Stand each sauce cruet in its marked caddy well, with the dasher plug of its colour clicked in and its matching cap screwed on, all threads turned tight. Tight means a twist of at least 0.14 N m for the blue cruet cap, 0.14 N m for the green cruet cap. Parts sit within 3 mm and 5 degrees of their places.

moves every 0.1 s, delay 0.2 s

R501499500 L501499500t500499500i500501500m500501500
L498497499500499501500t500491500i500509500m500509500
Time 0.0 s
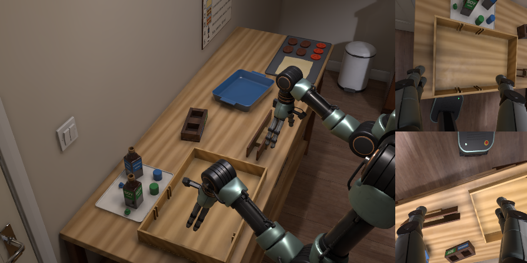C538 R575751562500600500436500423126t500425646i512574647m488574647e633720515 L501751477483590540540470586126t500575645i512426647m488426647e566726403

L493494498499498502500t500488500i500512500m500512500
L479486497498496505500t500489500i500511500m500511500
L462476495496493510500t500492500i500511500m500511500
L451473493494490512500t500493500i500511500m500511500
L448475492494489512500t500494500i500511500m500511500
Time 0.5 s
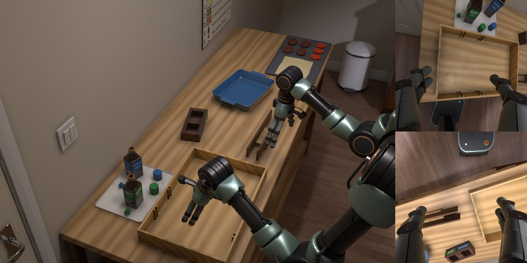C538 R575751563500600500436500423126t500425646i512574647m488574647e633720515 L489744475471589534536477590102t500561646i512442647m488442647e561724405

L458481494495491510500t500494500i500511500m500511500
L477490496497495507500t500494500i500510500m500510500
L491496498499498504500t500493500i500504500m500504500
Lt500492500i500503500m500503500
Lt500500499i500501500m500501500
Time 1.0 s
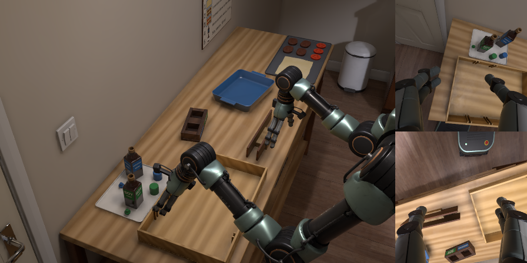C538 R575751563500600500436500423126t500425646i512574647m488574647e633720515 L473738473457587525528487595080t500552646i512455647m488455647e553720411

Lt500494500i500509499m500509499
Lt500498500i500501500m500501500
Lt500495500
hold
R502499499 L502498499
